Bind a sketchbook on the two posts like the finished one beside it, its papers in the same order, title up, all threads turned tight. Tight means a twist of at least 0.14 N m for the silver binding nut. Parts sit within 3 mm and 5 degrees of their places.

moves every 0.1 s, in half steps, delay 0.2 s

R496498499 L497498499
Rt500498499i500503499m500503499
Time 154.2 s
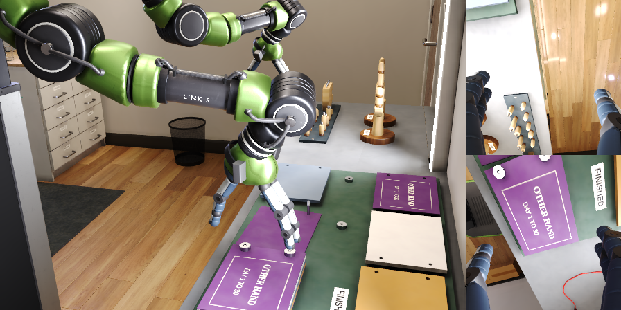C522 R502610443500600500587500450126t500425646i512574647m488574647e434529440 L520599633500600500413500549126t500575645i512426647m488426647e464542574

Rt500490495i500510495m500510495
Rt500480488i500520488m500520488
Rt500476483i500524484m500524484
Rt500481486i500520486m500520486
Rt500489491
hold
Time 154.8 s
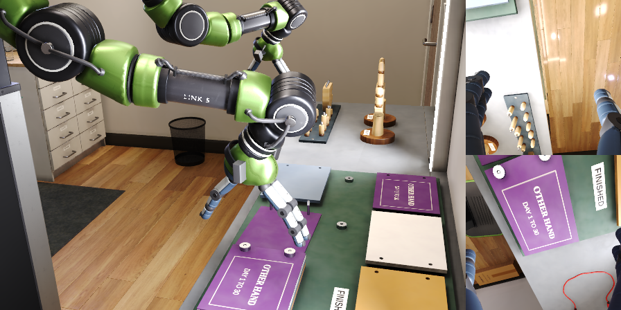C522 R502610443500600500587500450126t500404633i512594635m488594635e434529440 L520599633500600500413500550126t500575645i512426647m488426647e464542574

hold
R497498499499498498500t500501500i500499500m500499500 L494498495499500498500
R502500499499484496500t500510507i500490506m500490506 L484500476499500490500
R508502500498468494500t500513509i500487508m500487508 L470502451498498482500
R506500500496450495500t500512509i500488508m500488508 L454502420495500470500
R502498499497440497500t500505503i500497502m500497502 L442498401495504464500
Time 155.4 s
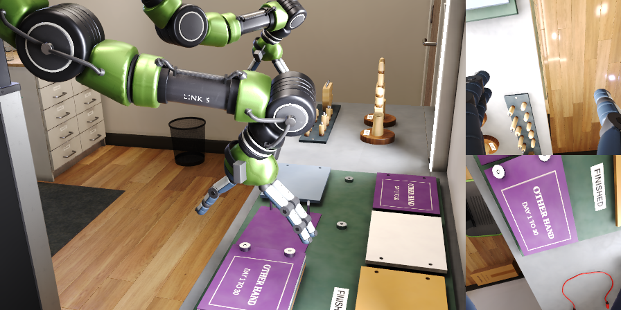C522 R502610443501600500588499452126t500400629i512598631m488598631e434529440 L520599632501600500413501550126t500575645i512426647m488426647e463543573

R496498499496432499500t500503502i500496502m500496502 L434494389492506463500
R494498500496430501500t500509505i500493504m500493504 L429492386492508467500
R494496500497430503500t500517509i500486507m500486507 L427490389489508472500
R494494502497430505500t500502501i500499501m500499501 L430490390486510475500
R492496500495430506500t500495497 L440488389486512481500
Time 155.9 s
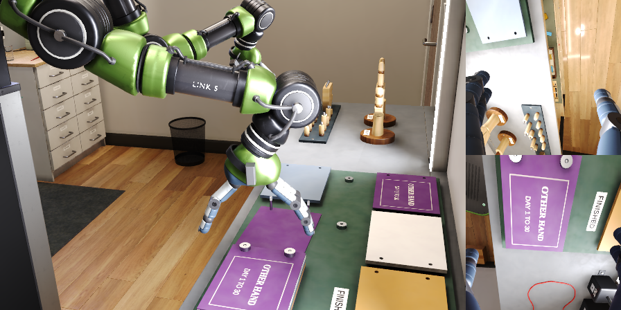C522 R503610442503600498600497495126t500413638i512587638m488587638e437525444 L509599611525597495417524551126t500575645i512426647m488426647e439557556

R490496501495430506500 L455490384487518485500
R489496499497430505500 L477490379489524491500
R489496499497430505500 L496492375491532492500
R489498499497430505500 L504494373492536496500
R494498500499430504500 L502496372492538496500
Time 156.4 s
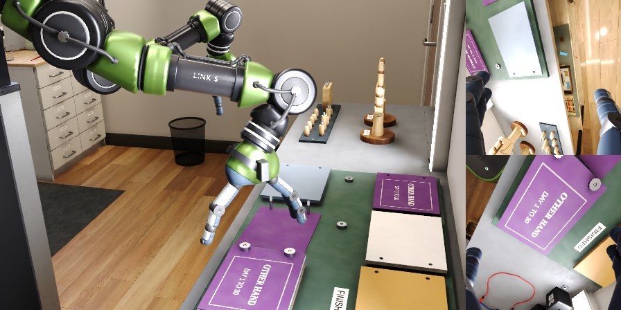C522 R503610443500600497589501546126t500414638i512585639m488585639e436527449 L498597586537591484428540557126t500575645i512426647m488426647e418561541

R496498501499430504500 L491494373492538496500
R496498501499430504500 L483494373491540497500
R496498499499430503500 L471494375491540499500
R496498499501430502500 L464496377490540501500
R496498499501430502500 L450500381490540503500
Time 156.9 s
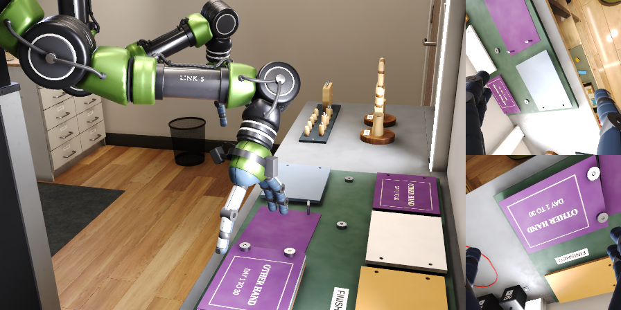C522 R502610443498600496553504585126t500413638i512586639m488586639e428535452 L497596558533589469447545572126t500575645i512426647m488426647e408560538

R496498499503430501500 L441502384490540503500
R497498499503430501500 L430506392491540505500
R497500499503430501500 L422508399490540507500
R497500499501430502500 L411514411491540511500
R496500499501430502500 L403518419492538515500
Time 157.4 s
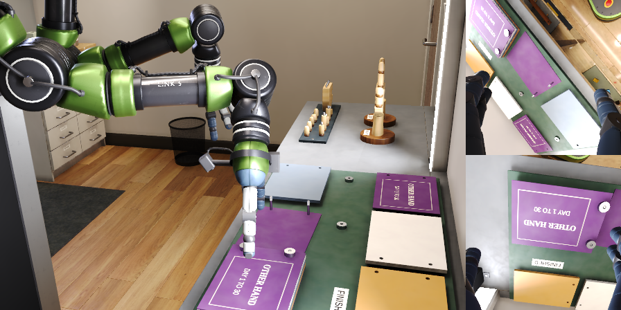C522 R502609443499600496503504600126t500413638i512586639m488586639e417543452 L487596532520587456469548582126t500575645i512426647m488426647e396558541

R497498499503430501500 L394524430493538517500
R497498499503430501500 L392526442495536518500
R497498499502430499500 L386534456496536520500
R496500499502430499500 L383540468499534523500
R496498499504430499500 L383548482502532527500
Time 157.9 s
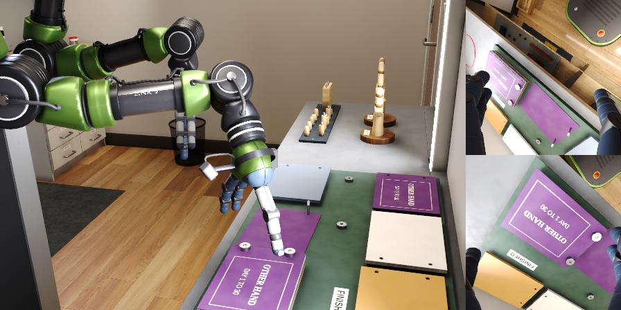C522 R502609443498600497452502588126t500413638i512586639m488586639e408549450 L465601515497586449488550586126t500575645i512426647m488426647e386555549

R497498499504430499500 L385554494505528528500
R497498499504430499500 L389560508508524531500
R500500500504432499500 L393568519510518532500
R497500499502440499500 L398572528511510534500
R499498498502450499500 L402576535513504536500
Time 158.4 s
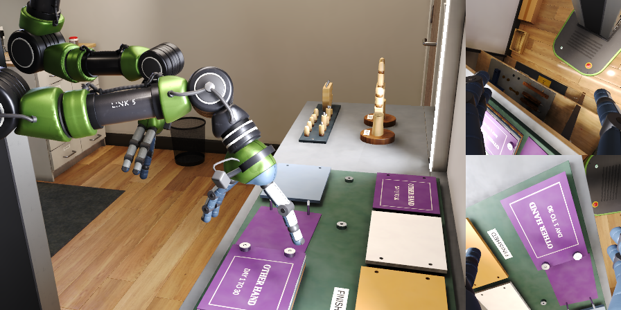C522 R501609443500600499414500551126t500413638i512586639m488586639e400553447 L440611511469583454499548588126t500575645i512426647m488426647e381551560

R497498499502468499500 L405576538514500538500
L408580540513500536500
L418590534509500529500
L433602525504500520500
L450598516501498510500
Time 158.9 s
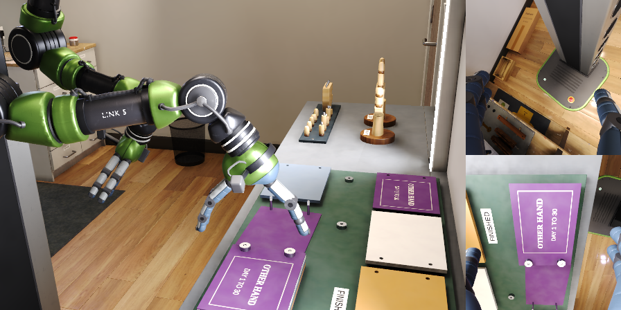C522 R502609442500600500402500520126t500413638i512586639m488586639e398554445 L418628519445575464491538592126t500575645i512426647m488426647e380550563

L464582511500498506500
L479550507
L490524503
hold
hold
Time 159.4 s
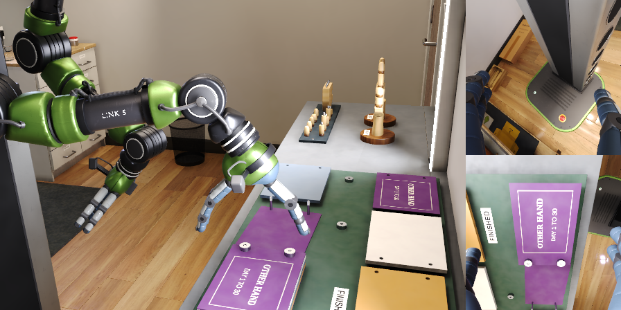C522 R502609443500600500402500520126t500413638i512586639m488586639e398554445 L408647523438570464486535593126t500575645i512426647m488426647e383552561

hold
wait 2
R496498501 L496498499
R494498500
hold
hold
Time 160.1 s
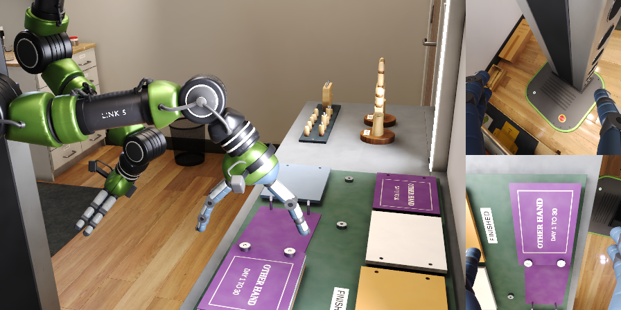C522 R502609443500600500402500520126t500413638i512586639m488586639e398554445 L407648523438570464486535593126t500575645i512426647m488426647e384552561

hold
R498498501
B501500506
B503499517
B506499530
B509499541
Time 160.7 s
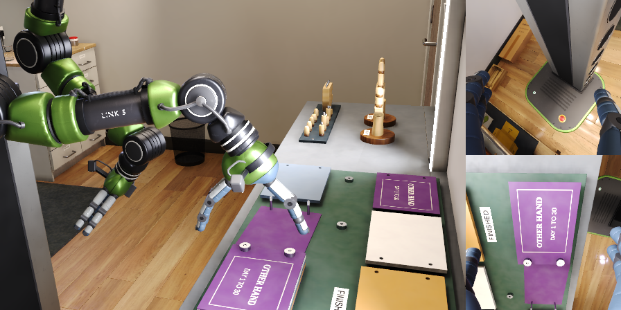C522 R502609444500600500402500519126t500413638i512586639m488586639e398554445 L407647523439570464485535592126t500575645i512426647m488426647e383552561

B511499551
B513499560
B514499568
B516498574
B516498578
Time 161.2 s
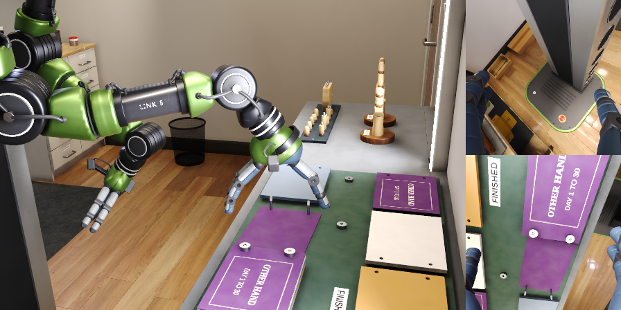C522 R515609464500600500400500501126t500413638i512586639m488586639e411554447 L408647525446570453469535588126t500575645i512426647m488426647e378552560

B517498580
B516499580
B516499578
B515499574
B514498567
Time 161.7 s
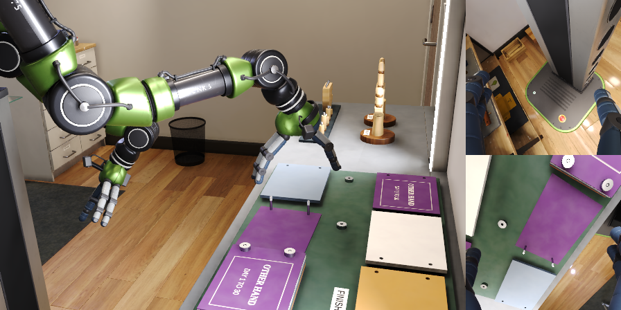C522 R527609502500600500404500473126t500413638i512586639m488586639e432554456 L407647530461570440445535576126t500575645i512426647m488426647e369552554

B513498559
B511499550
B508499540
B505499529
B503500516
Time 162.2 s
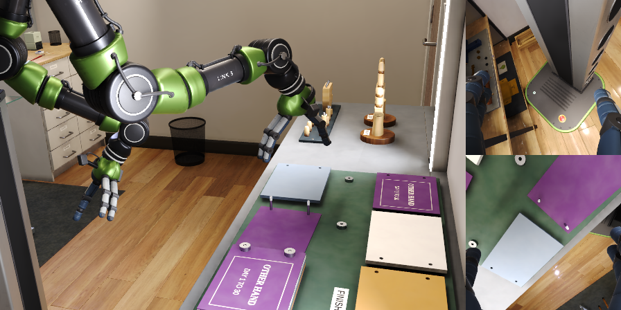C522 R530609532500600500412500452126t500413638i512586639m488586639e447554467 L406647533475570433430535562126t500575645i512426647m488426647e363552548

hold
hold
hold
hold
R509506470500506500500
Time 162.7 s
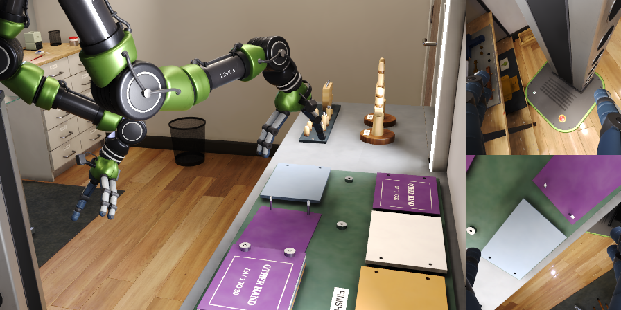C522 R529609538500600500414500449126t500413638i512586639m488586639e450554470 L406647534478570432428535559126t500575645i512426647m488426647e362552547

R519512440499514498500
R529518405501520496500
R534522389501524496500
R538522379501526496500
R539524377501526496500
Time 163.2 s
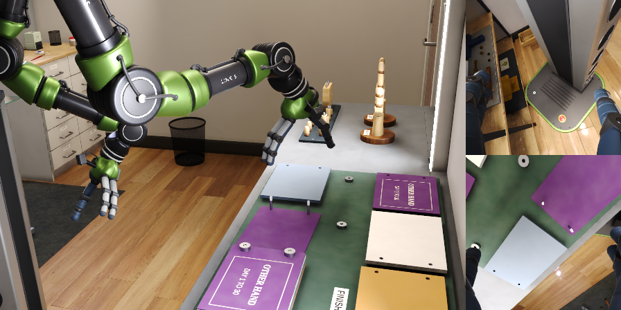C522 R533612527501600500410501456126t500413638i512586639m488586639e449556467 L406648534478570432428535559126t500575645i512426647m488426647e362552547

R539524379501526496500
R539526379499526496500
R539526379499528498500
R539524379499528498500
R539524379501528497500
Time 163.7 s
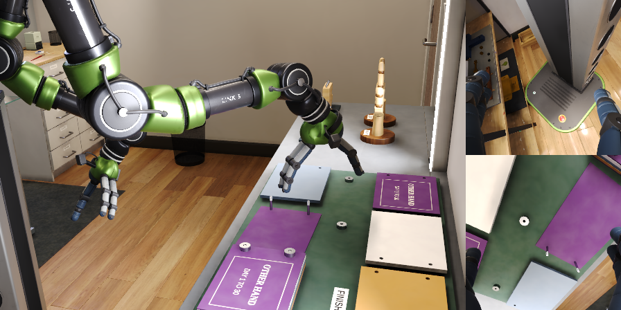C522 R542617501503600501403504474126t500413638i512586639m488586639e446558458 L406647534478570432428535559126t500575645i512426647m488426647e362552547

R539524379499526496500
R539524379499526496500
R539524379499526498500
R539522379499528498500
R539524379499528498500
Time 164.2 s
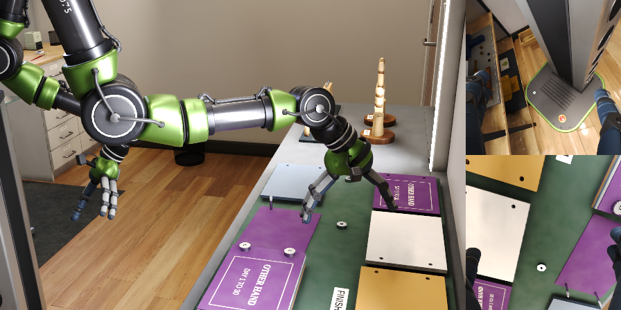C522 R551623475505600500400505495126t500413638i512586639m488586639e447558453 L406647534478570432428535559126t500575645i512426647m488426647e362552547

R538524379499526498500
R538524379500526500500
R539522379500526500500
R538522381498526501500
R534520395497524499500
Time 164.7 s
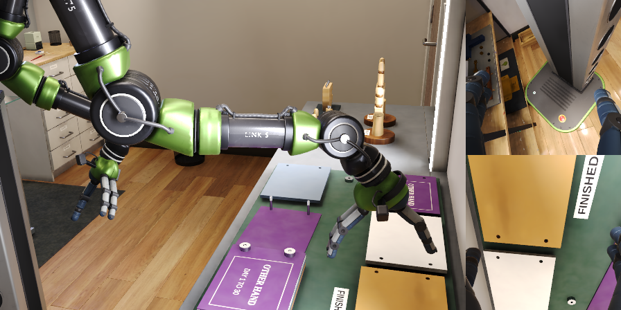C522 R559628448505600500401505515126t500413638i512586639m488586639e453557449 L406647534478570432428535559126t500575645i512426647m488426647e362552547

R526516416497520499500
R515508449
hold
hold
R498498501500500500500
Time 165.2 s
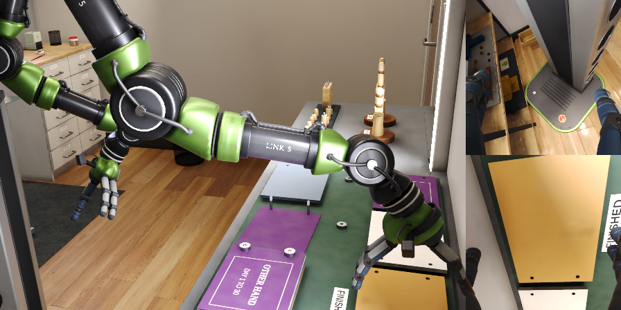C522 R566632429505600499404505529126t500413638i512586639m488586639e463553443 L406647533478570432428535559126t500575645i512426647m488426647e362552547

hold
hold
R492514507
R487530512
R483540514
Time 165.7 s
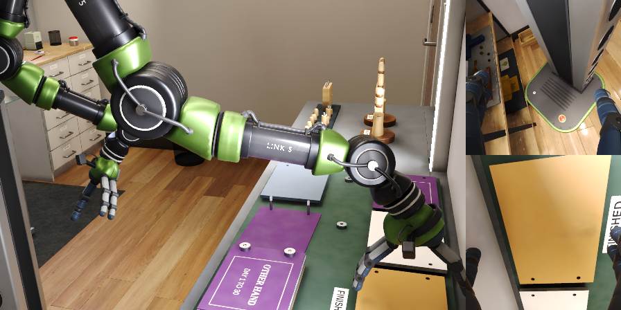C522 R566632429505600499405505529126t500413638i512586639m488586639e464552443 L406647534478570432428535559126t500575645i512426647m488426647e362552547

R487538511
R490532507
R495528504
R498524501
R498522501
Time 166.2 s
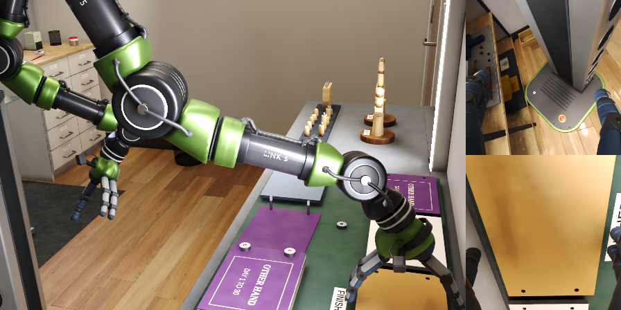C522 R563640431505600499405505529126t500413638i512586639m488586639e464552444 L406647534478570432428535559126t500575645i512426647m488426647e362552547

R498514501
hold
hold
hold
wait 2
R498500501
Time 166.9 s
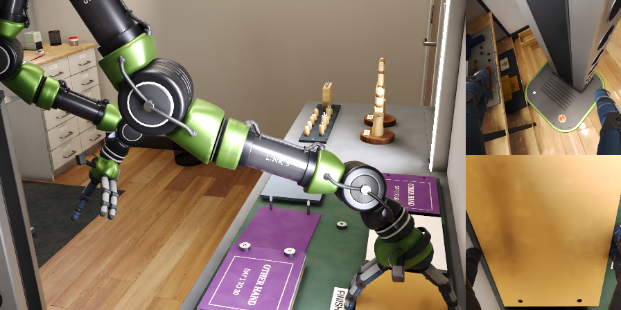C522 R564644431505600499405505529126t500413638i512586639m488586639e466551444 L406647534478570432428535559126t500575645i512426647m488426647e362552547

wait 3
Rt500516507
hold
Rt500515506
R498500501t500518505
Rt500519506
Rt500519505
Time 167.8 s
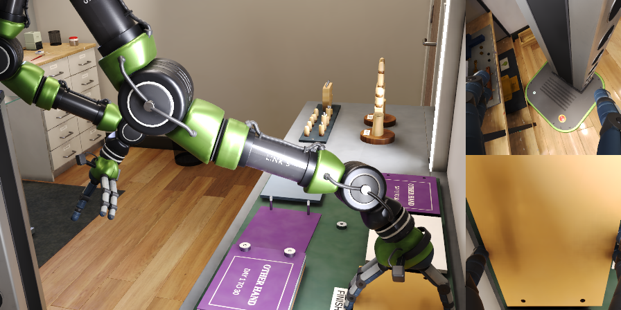C522 R564644431505600499405506529126t500423643i512588638m488588638e467551444 L406647534478570432428535559126t500575645i512426647m488426647e362552547

Rt500519505
Rt500519504
Ri500494504m500494504
hold
hold
R494498502
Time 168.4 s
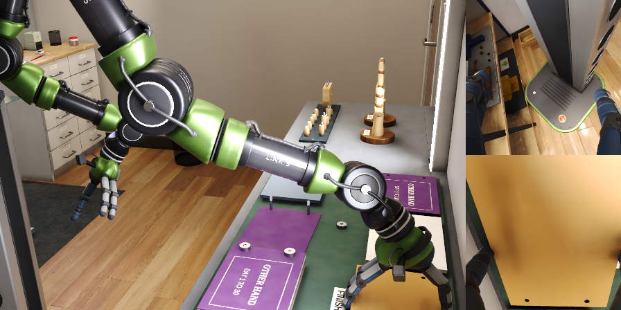C522 R564644431506600498405506529126t500430644i512593635m488593635e466551444 L406647534478570432428535559126t500575645i512426647m488426647e362552547

R494496502
R496492501
R498488501
R498482501
R498476501
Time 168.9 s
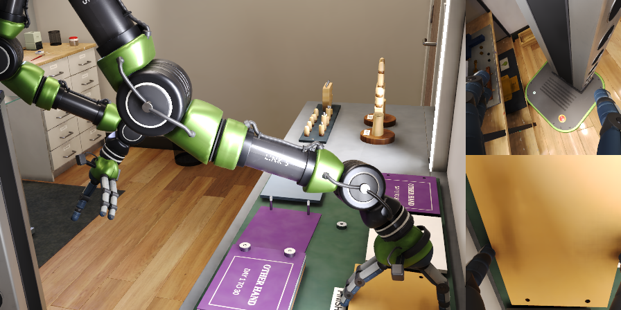C522 R564643432505600499405506529126t500431645i512594635m488594635e466552444 L406647534478570432428535559126t500575645i512426647m488426647e362552547

R498472501
R500468500
R500474500
hold
hold
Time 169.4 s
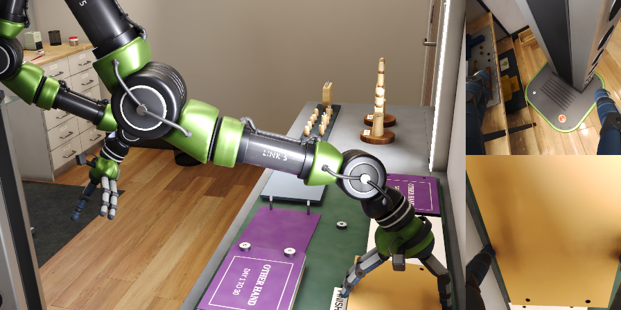C522 R564639432505600499405505529126t500431645i512594635m488594634e464553444 L406647534478570432428535559126t500575645i512426647m488426647e362552547

hold
R495476504
R488458510
R465452534500502500500
R442462562
R418478587499502498500
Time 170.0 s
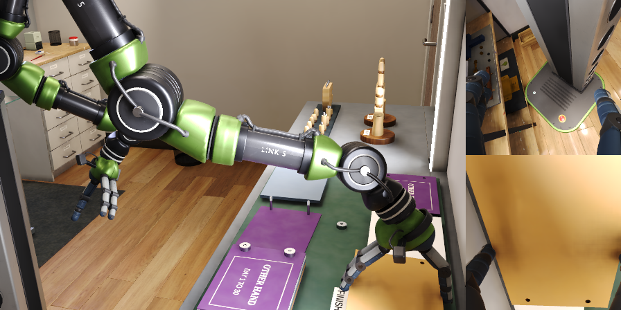C522 R563635432505600499405505529126t500431645i512594635m488594634e461554444 L406647534478570432428535559126t500575645i512426647m488426647e362552547

R410488595499502498500
R405496599499504498500
R407498598
R407498598500504500500
R407498598
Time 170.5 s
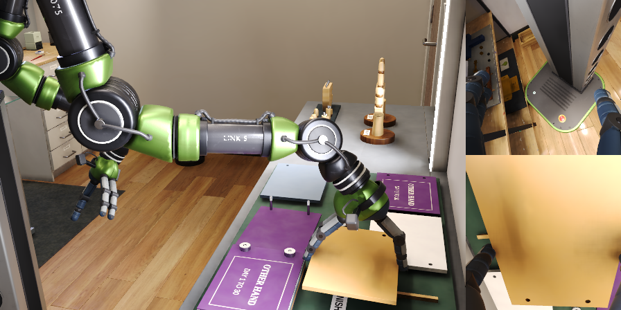C522 R548630449506600498405507531126t500431645i512594634m488594634e443559449 L406647534478570432428535559126t500575645i512426647m488426647e362552547

R407498598500504500500
R407500598
R407500596499502498500
R410502593499502498500
R430514572
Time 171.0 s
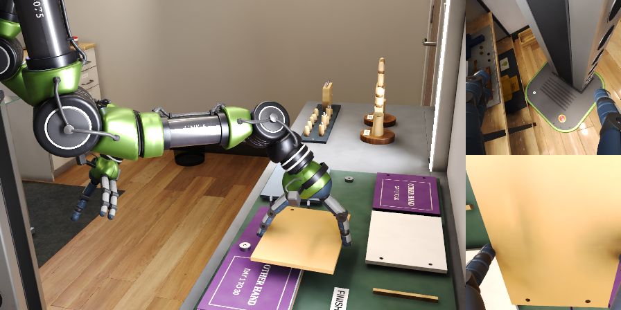C522 R528630471507600497406507534126t500431645i512594634m488594634e428561448 L406647534478570432428535559126t500575645i512426647m488426647e362552547

R454524548
R476522522
R490512509
hold
hold
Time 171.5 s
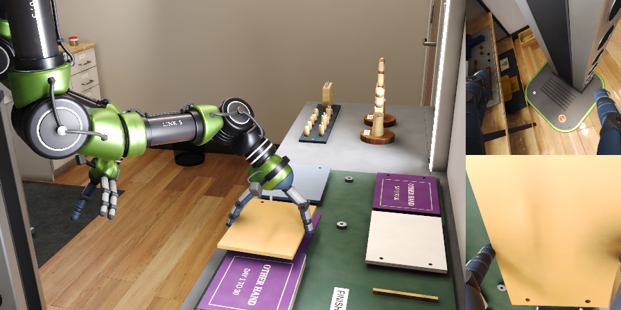C522 R514633485508600496407509535126t500431645i512594634m488594634e424561446 L406647534478570432428535559126t500575645i512426647m488426647e362552547

hold
R507498523
R516498545502502499500
R524498564
R525500567
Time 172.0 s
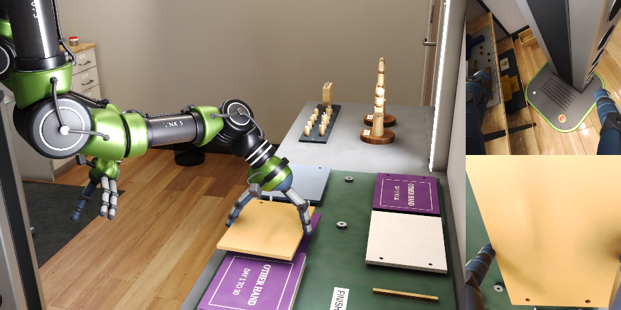C522 R514634487508600497407508535126t500431645i512594634m488594634e424561446 L406647534478570432428535559126t500575645i512426647m488426647e362552547

R524502564
R522502556
R513504536
R505506517
R499508504
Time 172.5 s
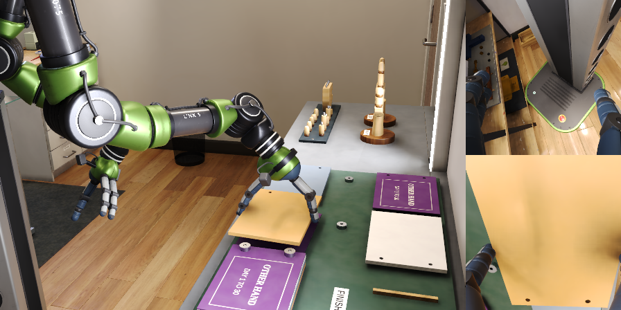C522 R520635501508600497407508535126t500431645i512594634m488594634e434560454 L406647534478570432428535559126t500575645i512426647m488426647e362552547

R498508501
R498510501
R497514499
R499518498
R499520498
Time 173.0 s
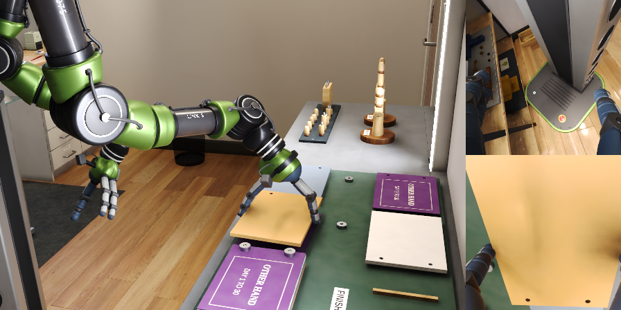C522 R520637502508600497407508535126t500431645i512594634m488594634e436560456 L406647534478570432428535559126t500575645i512426647m488426647e362552547

R499522498
R497522499
R497524499
R497522499
hold
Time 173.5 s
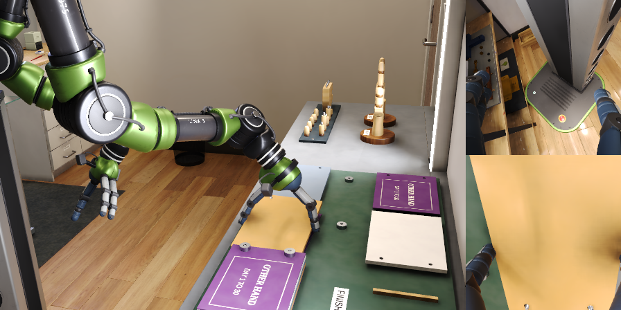C522 R521642502508600497407508535126t500432645i512594635m488594634e437560457 L406647534478570432428535559126t500575645i512426647m488426647e362552547

hold
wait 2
R496500501t500507502i500496503m500496503
R494500502t500501500i500500501m500500501
R492500502t500498500i500502499m500502499
R492496500t500497500i500503498m500503498
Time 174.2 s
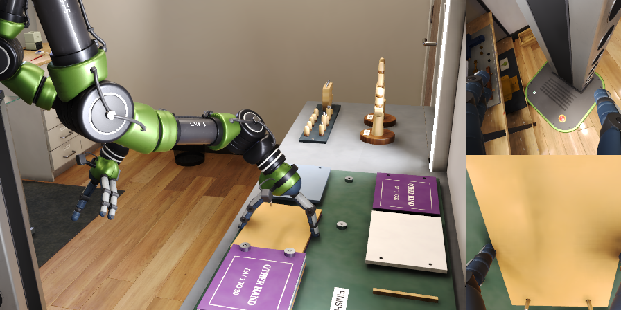C522 R520645502508600497407508535126t500432645i512594634m488595634e438559458 L406647534478570432428535559126t500575645i512426647m488426647e362552547

R492494500t500496500i500503498m500503498
R492490500
R494474500i500499500m500499500
R497456503t500497500i500496502m500496502
R504436511t500490496i500495502m500495502
